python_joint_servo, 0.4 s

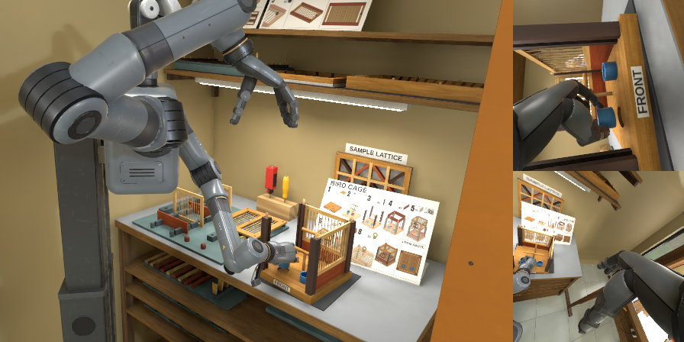R joints 99 138 -52 139 -58 82 -149, 301 -242 1441, 0 0 -100, 100 0 0, 96, tips 17 -13 122, 29 106 123, 6 107 125, -18 107 121. L joints 32 18 -90 73 -24 -98 69, 492 108 904, 25 80 -55, -97 18 -19, 19, tips 17 -22 123, 26 -70 125, 6 -45 63, -14 -43 57. Torso joints 856. Camera 94 -1092 1588, 22 93 -29, 98 -21 6
right.servo_j([1.723, 2.415, -0.906, 2.418, -1.018, 1.429, -2.599])
right.gripper.move(0.096)
right.move_thumb(0.017, -0.013, 0.122)
right.move_index(0.029, 0.106, 0.123)
right.move_middle(0.006, 0.107, 0.125)
right.move_ring(-0.018, 0.107, 0.121)
left.servo_j([0.564, 0.321, -1.574, 1.276, -0.427, -1.710, 1.198])
left.gripper.move(0.019)
left.move_thumb(0.017, -0.022, 0.123)
left.move_index(0.026, -0.070, 0.125)
left.move_middle(0.006, -0.045, 0.063)
left.move_ring(-0.014, -0.043, 0.057)
torso.move(0.856)

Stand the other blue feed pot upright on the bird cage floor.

right.move_index(0.029, 0.106, 0.124)
left.servo_j([0.562, 0.319, -1.576, 1.269, -0.426, -1.705, 1.197])
left.gripper.move(0.004)
left.move_thumb(0.023, -0.055, 0.111)
left.move_index(0.023, -0.039, 0.111)
left.move_ring(-0.013, -0.043, 0.056)
